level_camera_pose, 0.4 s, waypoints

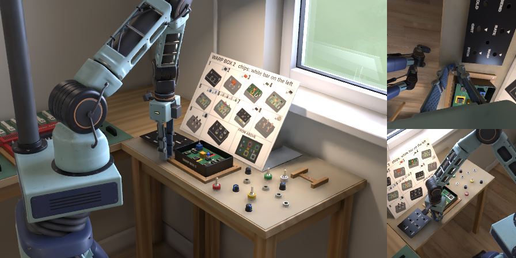R -91 816 1663, 0 100 0, 47 0 88, 25. Base. Camera 1650, 0 41 91, 100 0 0
R477704666500600500547500588025 B500500500

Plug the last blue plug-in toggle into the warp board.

R477704666500600501547499588008
